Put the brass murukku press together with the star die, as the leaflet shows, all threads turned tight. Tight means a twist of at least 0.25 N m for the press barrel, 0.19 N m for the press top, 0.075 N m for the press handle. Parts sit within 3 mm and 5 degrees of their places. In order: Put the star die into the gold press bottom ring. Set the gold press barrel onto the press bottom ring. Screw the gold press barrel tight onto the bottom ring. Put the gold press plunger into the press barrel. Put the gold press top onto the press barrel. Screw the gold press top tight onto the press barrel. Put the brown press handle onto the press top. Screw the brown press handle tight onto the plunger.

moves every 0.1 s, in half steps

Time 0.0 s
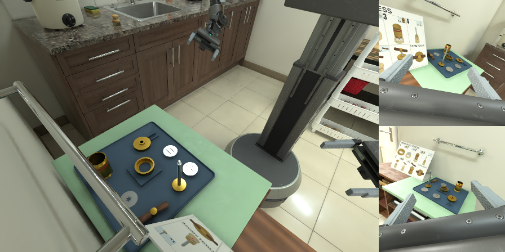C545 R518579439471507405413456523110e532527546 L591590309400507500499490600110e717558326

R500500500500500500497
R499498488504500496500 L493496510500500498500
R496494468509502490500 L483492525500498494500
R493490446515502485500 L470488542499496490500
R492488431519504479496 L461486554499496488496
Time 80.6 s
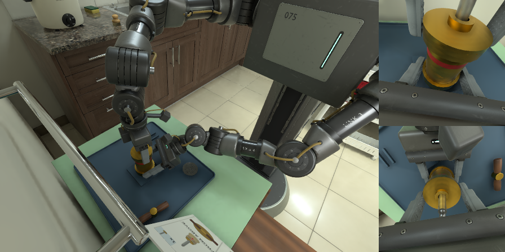C545 R469623339500600500550500413068e475536397 L466642338417545468464500593067e583608328

hold
R500500500500502500510
R500500500500502500508
hold
hold
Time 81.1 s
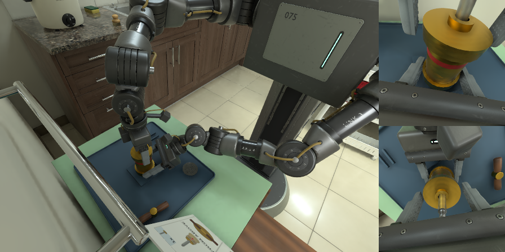C545 R469623339500600499549499413078e475536397 L466642338417545468464500593067e583608328

R500500500500474500500e502486498
R502500500500432500500
R502498500500398500500
R500500500500384500500
R500500500500382500500e509474490
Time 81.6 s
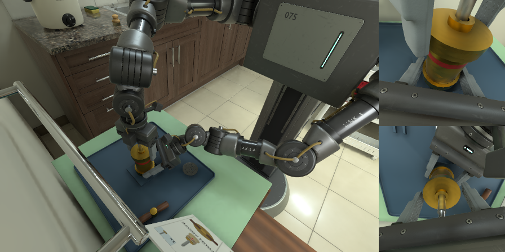C545 R469623339500600500590500456076e475532396 L466642338417545468464500593067e582608328

R500500500500382500500
R500498500500382502500
R500498500500382500500
R500500500500382500500
R500500500500384500500e504486498
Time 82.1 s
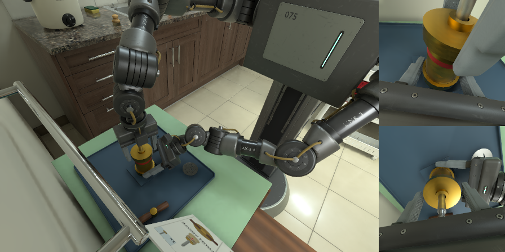C545 R469623339500600500578500562076e478526394 L466642338417545468464500593067e583608328

R500500500500382500500e502496498
R500498500500382500500e500500500
R500500500500382500500e500500500
R500500500500382500500e500500500
R500500500500382500500e500500500
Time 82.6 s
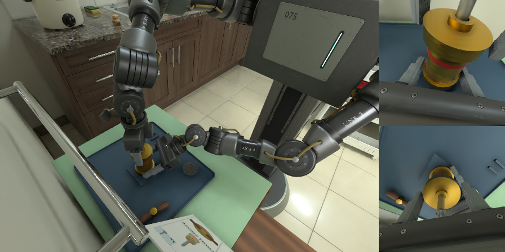C545 R469623339500600500498500600076e478525394 L466642338417545468464500593067e583608328

R500500500500382500500e500498502
R500500500500382500500e500498502
R500500500500382500500e498502504
R502498498500382500500e498500504
R500500500500384500500e500500500
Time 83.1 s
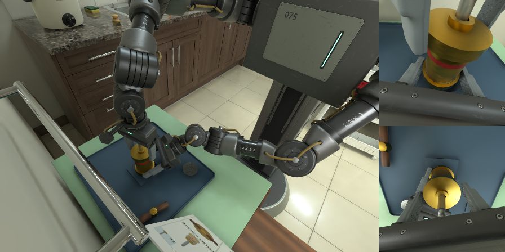C545 R469623339500600500409500540076e478525394 L466642338417545468464500593067e583608328

R500500500500384500500e498500504
R500500500500382500500e500500500
R500500500500382500500e500496502
R500500500500382500500e500500500
R500500500500382500500e498500504
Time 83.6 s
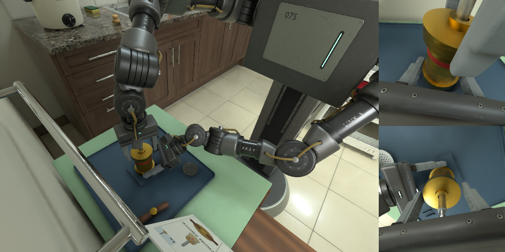C545 R469623339500600500418500443076e478525394 L466642338417545468464500593067e583608328

R500500500500382500500e500498500
R500500500500382500500
R502498498500382500500
R500498500500408500500
R500500502500452500500
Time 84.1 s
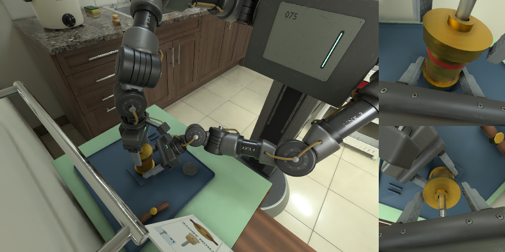C545 R469623339500600500495500400076e479522393 L466642338417545468464500593067e582608328

hold
R500500500500498500500
R500500500500500500480
hold
R500500500
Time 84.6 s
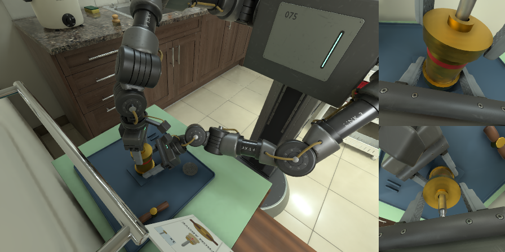C545 R469623339500600500498500400068e479521393 L466642338417545468464500593067e583608328

hold
hold
hold
R500500500500526500500
R500500500500568500500
R500500500500602500500
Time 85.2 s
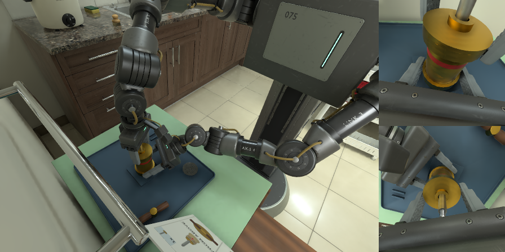C545 R469623339500600500469500405067e479523394 L466642338417545468464500593067e583608328

R500500500500616500500
R500500500500618500500
R500500500500616500500
R500500500500618500500
R500500500500618500500
